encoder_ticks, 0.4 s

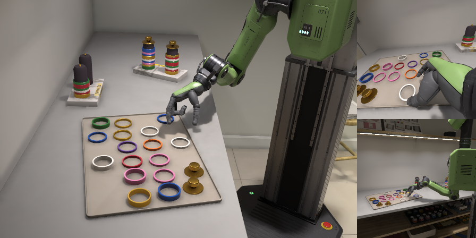R joints -8 23 130 -71 85, 486 -246 864, 56 38 -74, 56 -83 0, 44, tips 15 6 124, 15 87 126, 6 44 74, -10 40 66. Torso joints 657. Base. Camera 1401 349 1450, -74 -49 -47, -57 82 5
1955,2305,3526,1245,3012,44,15,6,124,15,87,126,6,44,74,-10,40,66,657,0,0,2048

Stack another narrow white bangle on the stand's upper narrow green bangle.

1970,2286,3508,1251,2989,43,16,9,124,15,87,126,6,44,74,-10,40,66,657,0,0,2048
